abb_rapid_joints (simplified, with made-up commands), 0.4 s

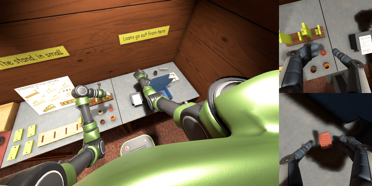R joints -1 31 50 -42 -68 -122, 643 -305 865, -19 -16 -97, -64 77 0, 71, tips 0 -45 145, 12 44 147, -12 44 147. L joints -1 8 111 47 -105 82, 553 115 1044, 39 -14 -91, -34 -94 0, 35, tips 0 27 145, 12 -26 147, -12 -26 147. Torso joints 736. Base. Head -20 59. Camera 98 -23 1726, 48 -18 -86, -35 -94 0
T_ROB_R: MoveAbsJ [-0.6,31.0,49.6,-42.0,-67.7,-122.3], v10, fine, tool0;
T_ROB_R: g_MoveTo 71.3;
T_ROB_R: Set_thumb [0.0,-44.8,145.3];
T_ROB_R: Set_index [11.5,43.6,146.7];
T_ROB_R: Set_middle [-11.5,43.6,146.7];
T_ROB_L: MoveAbsJ [-1.2,8.3,111.4,47.2,-105.4,81.6], v10, fine, tool0;
T_ROB_L: g_MoveTo 35.2;
T_ROB_L: Set_thumb [0.0,26.5,145.1];
T_ROB_L: Set_index [11.5,-25.7,146.6];
T_ROB_L: Set_middle [-11.5,-25.7,146.6];
Set_torso [736.0];
Set_base [0.0,0.0,0.0];
Set_head [-20.2,59.3];

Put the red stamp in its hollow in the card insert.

T_ROB_R: MoveAbsJ [-0.5,33.2,41.6,-43.7,-63.1,-118.5], v80, fine, tool0;
T_ROB_R: g_MoveTo 57.8;
T_ROB_R: Set_thumb [0.0,-36.8,145.3];
T_ROB_R: Set_index [11.5,35.8,146.7];
T_ROB_R: Set_middle [-11.5,35.8,146.7];
T_ROB_L: g_MoveTo 35.3;
T_ROB_L: Set_thumb [0.0,26.8,145.2];
T_ROB_L: Set_index [11.5,-26.1,146.7];
T_ROB_L: Set_middle [-11.5,-26.1,146.7];
